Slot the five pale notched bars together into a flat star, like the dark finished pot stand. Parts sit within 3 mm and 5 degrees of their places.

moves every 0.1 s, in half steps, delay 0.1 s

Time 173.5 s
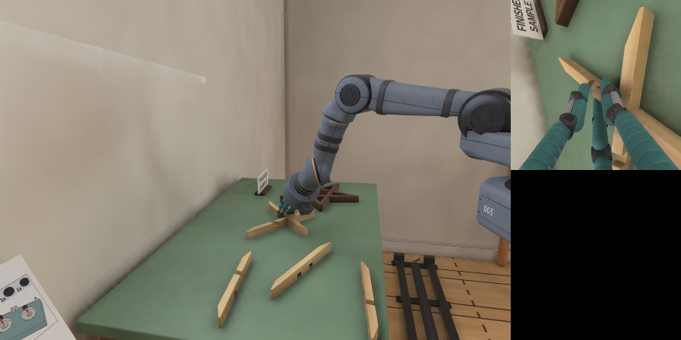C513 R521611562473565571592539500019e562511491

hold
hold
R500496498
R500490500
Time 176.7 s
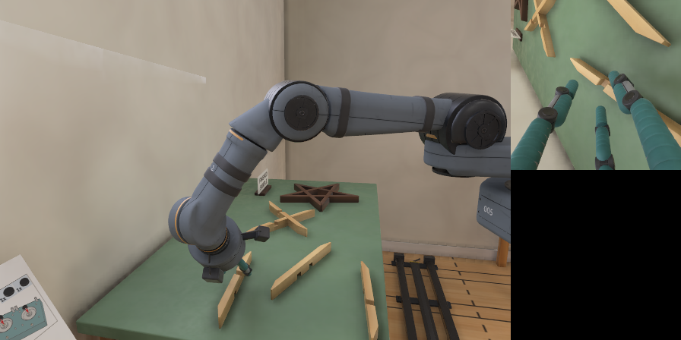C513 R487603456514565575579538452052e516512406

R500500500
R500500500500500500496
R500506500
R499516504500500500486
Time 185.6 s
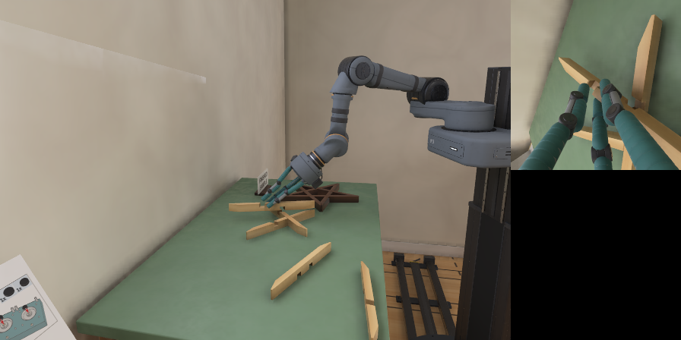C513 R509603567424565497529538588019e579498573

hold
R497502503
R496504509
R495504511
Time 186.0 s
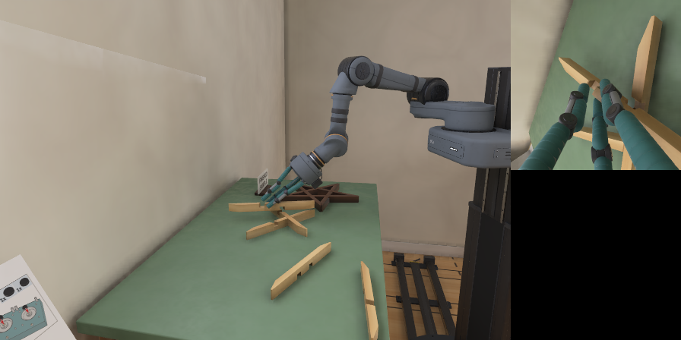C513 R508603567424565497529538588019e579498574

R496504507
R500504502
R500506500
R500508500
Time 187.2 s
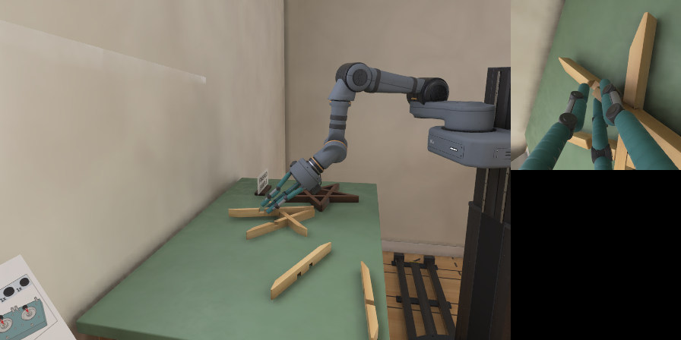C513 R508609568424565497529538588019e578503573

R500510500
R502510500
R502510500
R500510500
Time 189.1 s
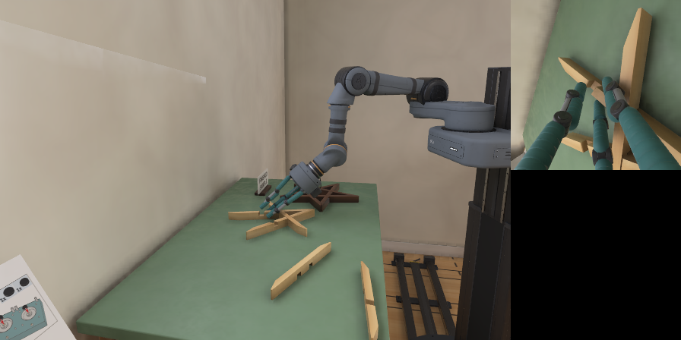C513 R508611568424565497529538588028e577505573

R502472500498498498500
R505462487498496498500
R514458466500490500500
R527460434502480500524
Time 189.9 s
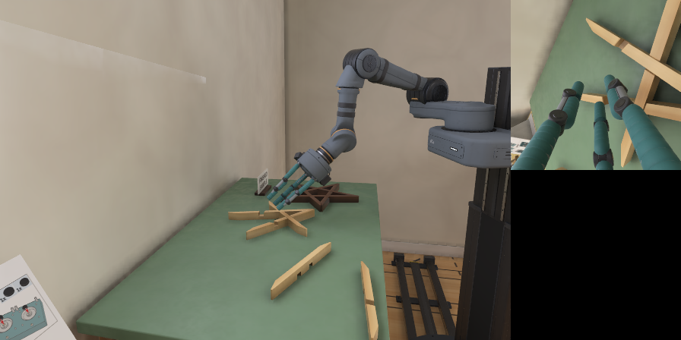C513 R516598549426565482512538592040e583492567

R546490383500464500500
R549494382500464500500e517496459
R549494382498464500500
R548496384498464500500
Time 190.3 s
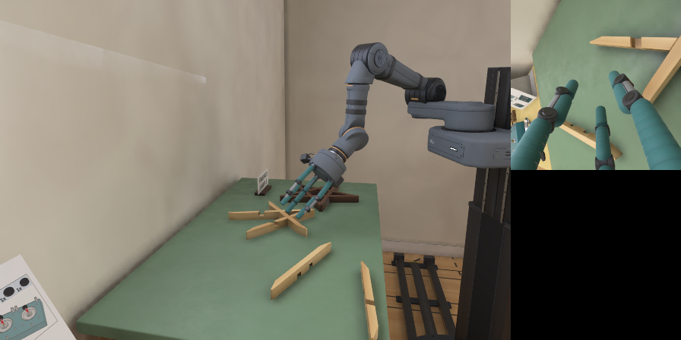C513 R526595524434565464487538592052e587489557

R549498382500464500500
R548500384500464500500
R548500384500464500500
R548502384500464500500
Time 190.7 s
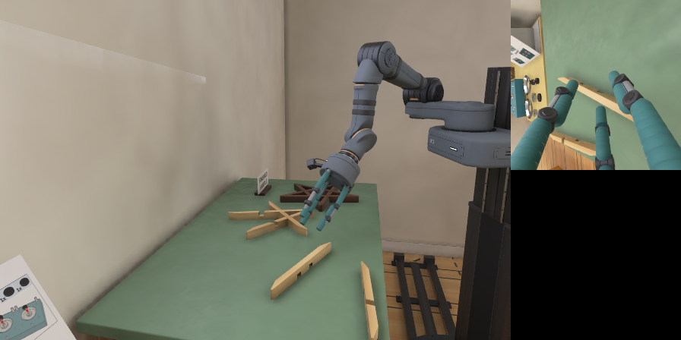C513 R537595495447565446461538584052e589490544

R546504383500464500500
R546506383498466500500
R546506383498466500500
R548510384500466500500
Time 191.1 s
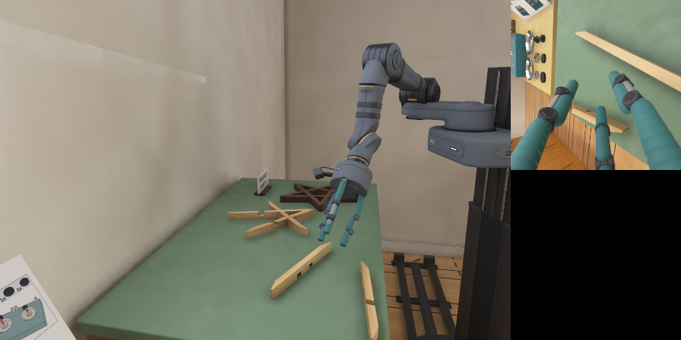C513 R547596470463565434441538571052e589493532

R546514387500466500500
R542516393500468500500
R536520403500474500500
R527522426500480500500
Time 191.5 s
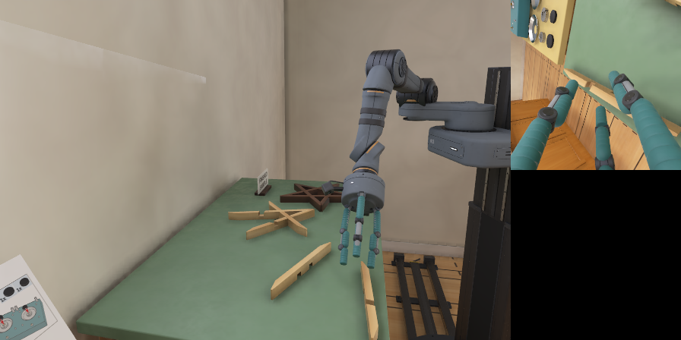C513 R555598448478565428427538556052e588497522

R514522454498488500500
R505514479
R499506494
R500500500500500502500
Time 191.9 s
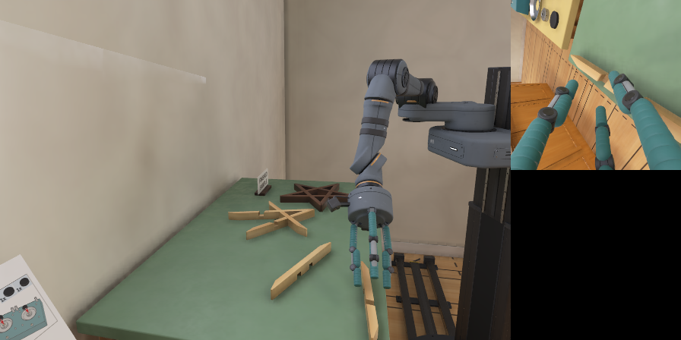C513 R559603436486565425421538549052e586503514

hold
hold
R496504501500500500496
R492508500
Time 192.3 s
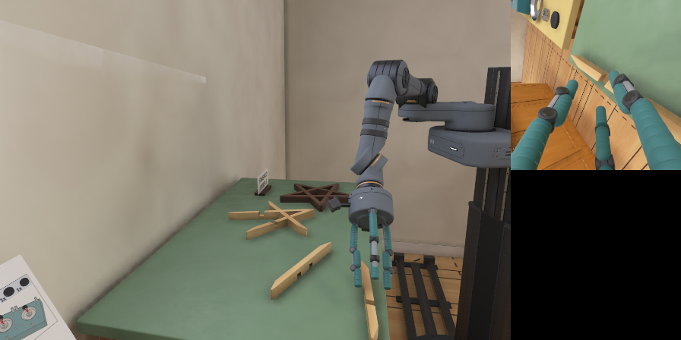C513 R559603436485565425421538548052e586503514

R492514498
R495520497500500500489
R497524495
R497526493
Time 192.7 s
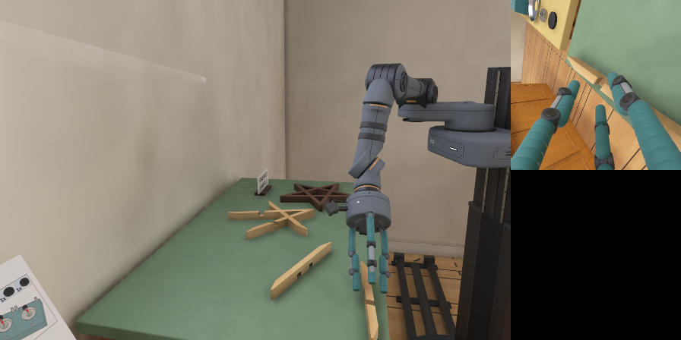C513 R558607436485565425421538548041e585507513

R499522494
R498518498
hold
R500502500
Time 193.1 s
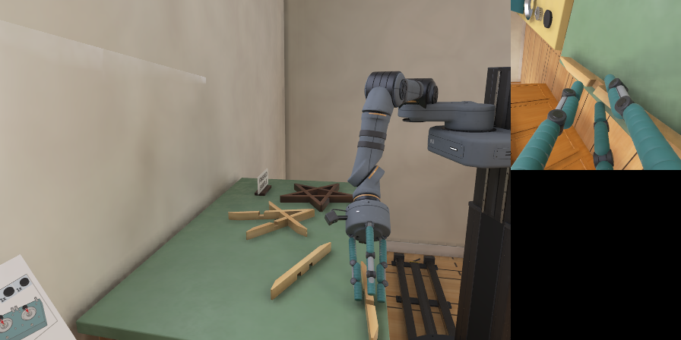C513 R557611435486565425421538548037e585511512

hold
R500500498500500500462
hold
hold
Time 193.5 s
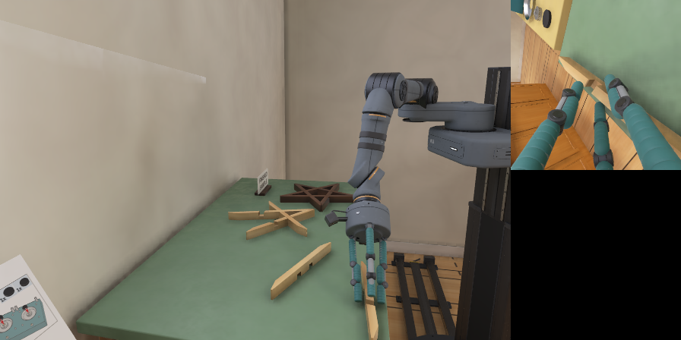C513 R557611435485565425421538548033e585511512

hold
hold
hold
R500498500
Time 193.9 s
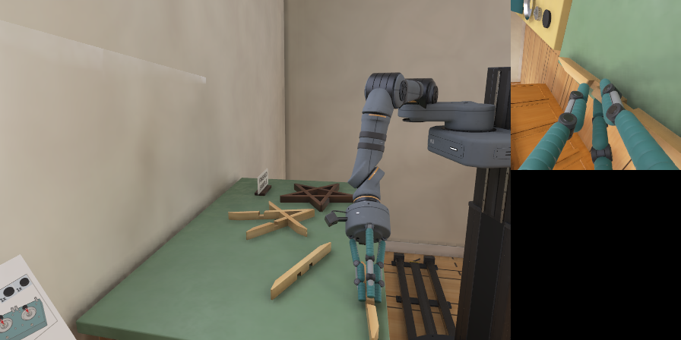C513 R557611435485565425421538548019e585511512

R500490500
R500480500
R500464502
R500454502
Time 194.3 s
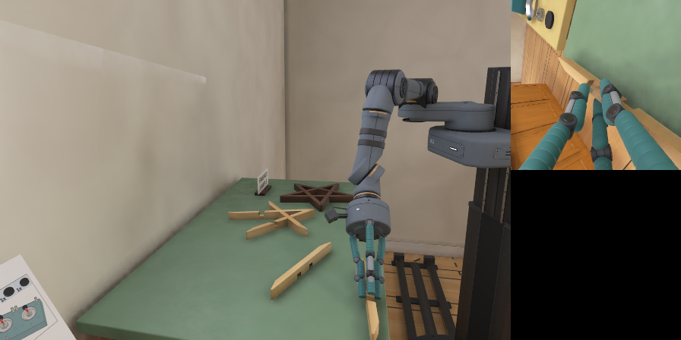C513 R557607435485565425421538548019e585507512

R500456500
R502470500
R500486500
hold
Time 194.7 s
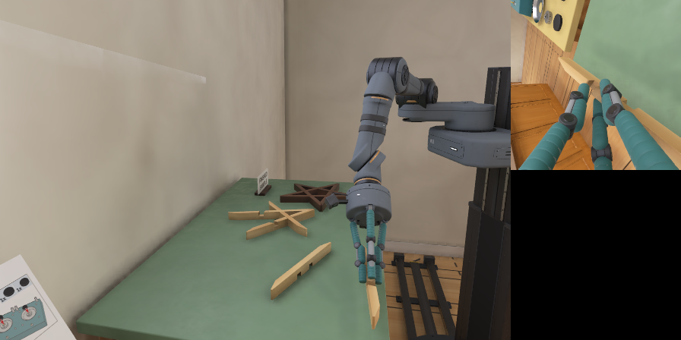C513 R557600435485565425421538548019e586501514

hold
hold
R496494509
R488488526
R474484552
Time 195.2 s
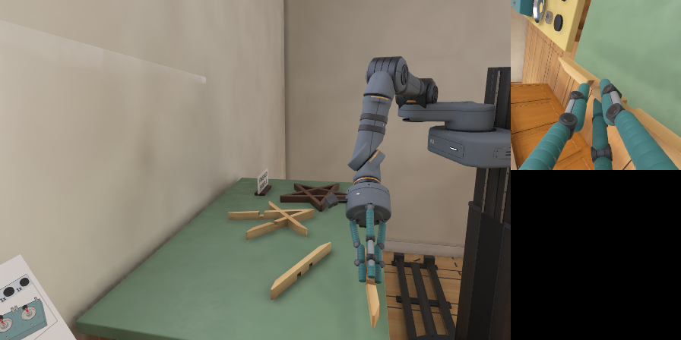C513 R557600436485565425421538548019e586500514

R463486576
R454488596500502498500
R447490609
R446494613500502500500
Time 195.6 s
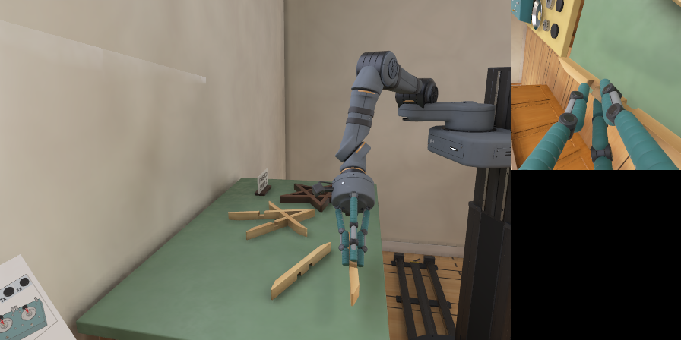C513 R549596454484565426422538550019e579495529

R444496615
R446498613
R444498613500502500500
R444500613
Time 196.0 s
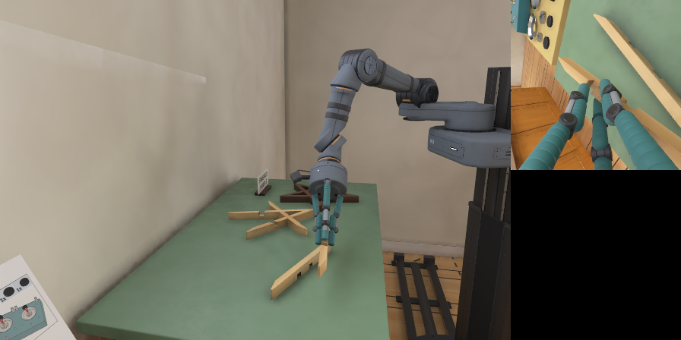C513 R539596475484565426422538550019e573494543

R446500613500502500500
R446500613
R446502613500502500500
R444502613500504500500
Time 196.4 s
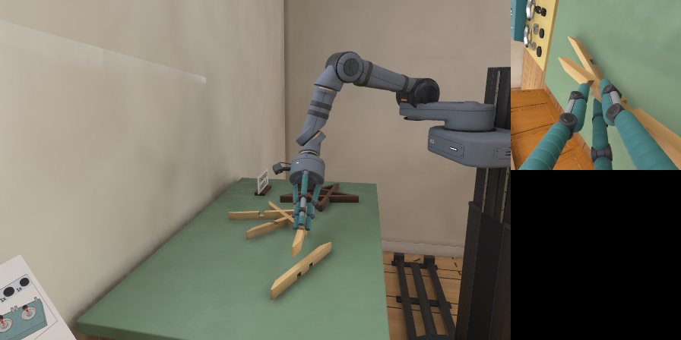C513 R527596499483565426423538551019e566495561

R445504611
R447506611
R447508611502502500500
R447510607502504500500
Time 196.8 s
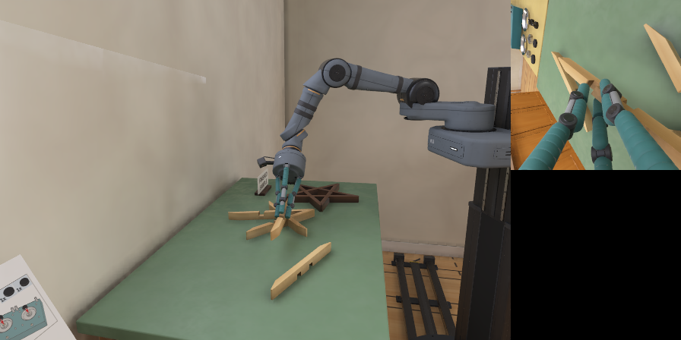C513 R515597527482564426423538552019e562502583

R451510602
R455512590
R460514579500504500500
R468516562
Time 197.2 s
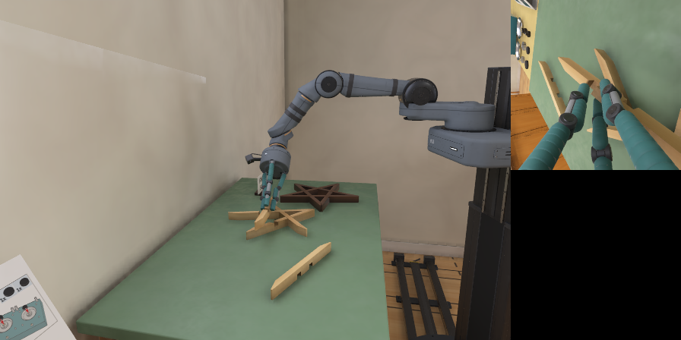C513 R505599548482565426424538553019e561513594

R475516548
R486516528
R491514514
R495508505
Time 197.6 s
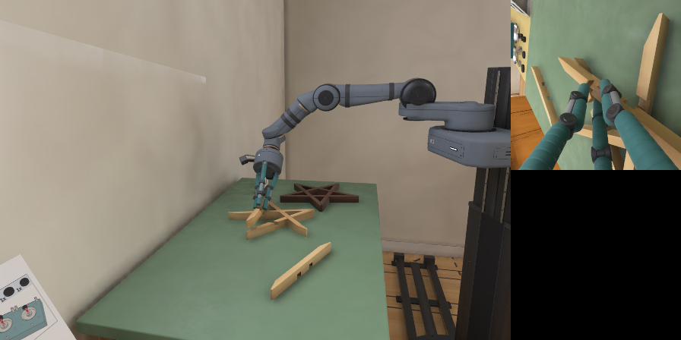C513 R501602556481565426425539553019e561521597

hold
hold
hold
hold
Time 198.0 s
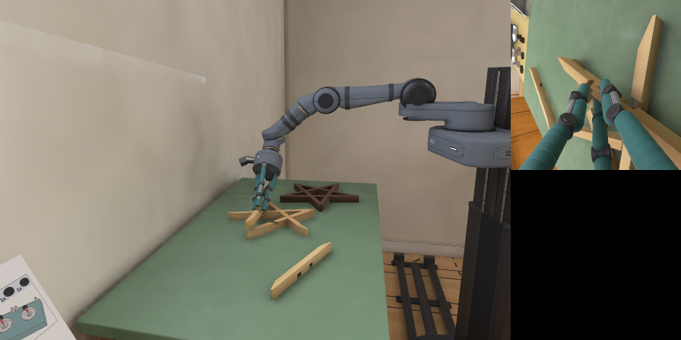C513 R500603557480565426425538554019e561522597

R496502499
R490502498
R490502498
R494504501
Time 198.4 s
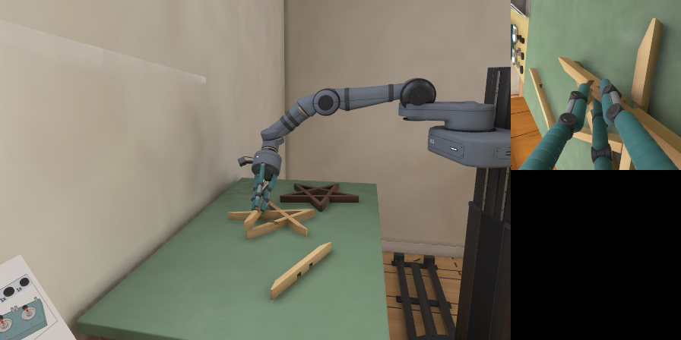C513 R499603557480565426425538554019e561523597

R498506502
R500506500
R502508500
R502510500
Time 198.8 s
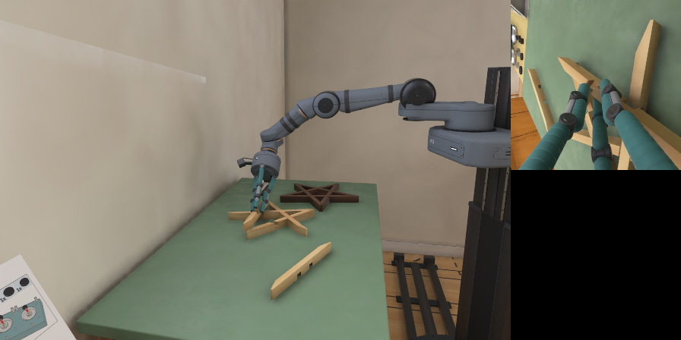C513 R499605557480565426425538554019e561526596

R502510500
R504510501
R504510501
R502510500
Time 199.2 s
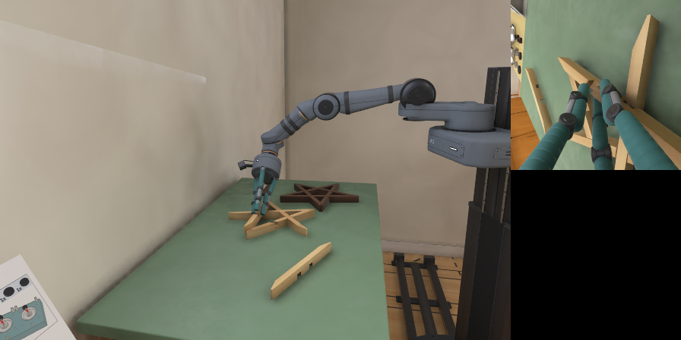C513 R500607557480565426425538554019e561527597

R500508500
R500510500
R500510500
R500510500
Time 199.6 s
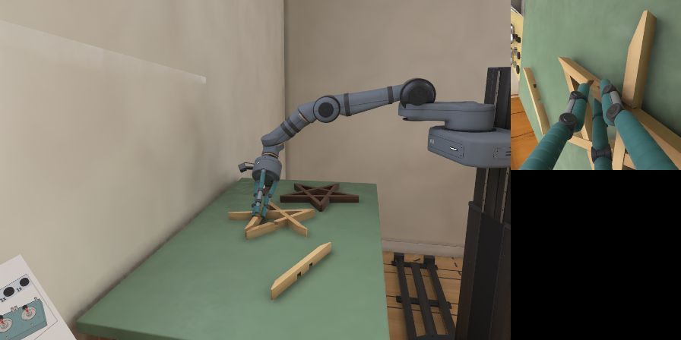C513 R500609557480565426425538554019e562530596

R500510498
R500510500
R500508500
hold
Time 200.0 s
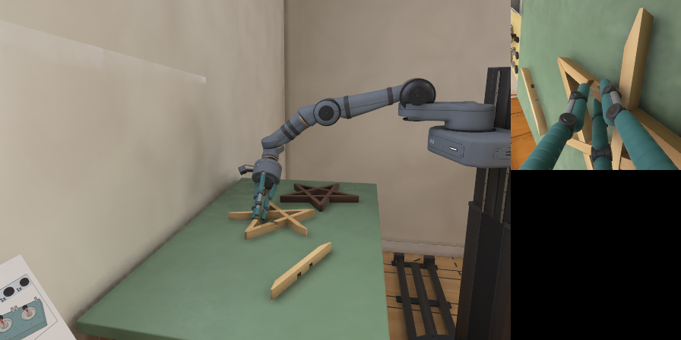C513 R500611557480565426425538554019e562532596

hold
R500504500500500500510
R500504500500500500509
hold
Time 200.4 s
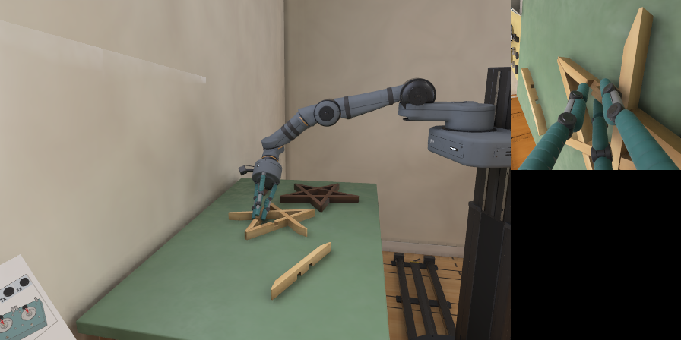C513 R500612557480564426425538554026e562533596

hold
R500498502
R500490500
R500482500
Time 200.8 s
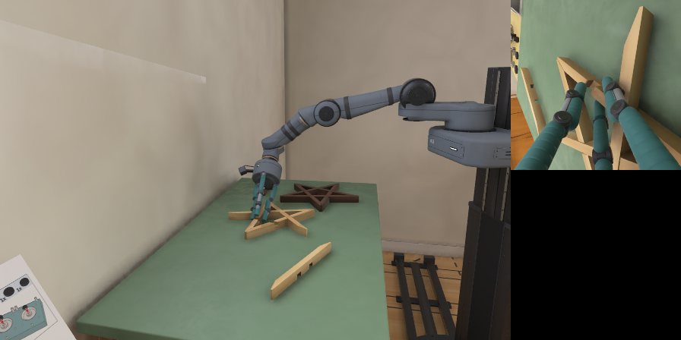C513 R500611557480564426425538554028e562531596

R502472500
R500466498
R502464492
R508468483500502500524
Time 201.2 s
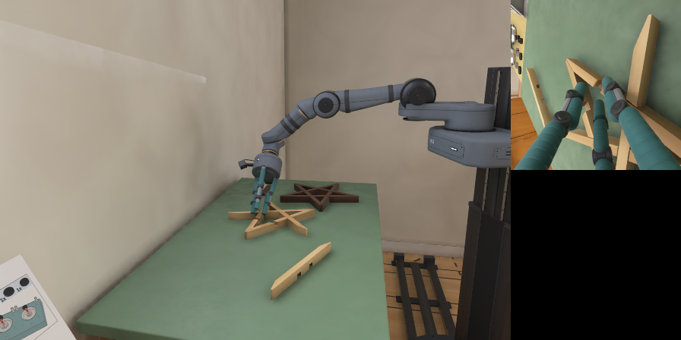C513 R500605556480565426425538554028e561525597

R513470470500504500500
R518472457500504500500
R520476445500506498500
R525480436500508498500
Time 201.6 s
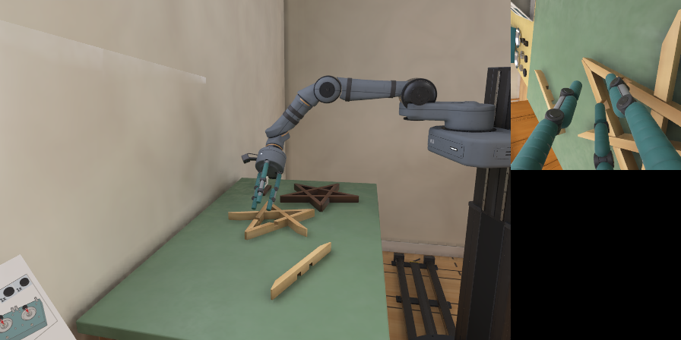C513 R503598547477565427427538557050e561509593

R531482427500508500500
R535484416500510500500
R538488402500512498500e519456434
R542492395500512498500
